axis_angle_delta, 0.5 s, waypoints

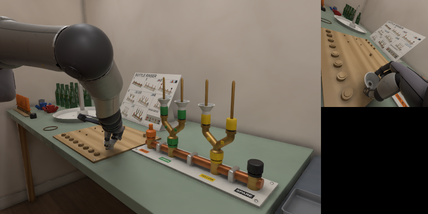R 377 -115 30, -5 35 -94, 87 47 13, 17, tips 12 18 104, 13 58 105, 6 38 53, -8 35 48. Base. Camera -16 -775 318, 69 70 -20, 71 -71 -1

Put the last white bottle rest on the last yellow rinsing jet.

position: 0.0 -3.5 7.7; rotation: 0.00 -0.01 -1.00 7.5; gripper: 0.2; thumb: 0.0 1.0 -0.2; index: 0.1 -0.9 -0.2; middle: 0.0 0.0 -0.1; ring: 0.0 0.0 0.0
base: 0.0 0.0 0.0
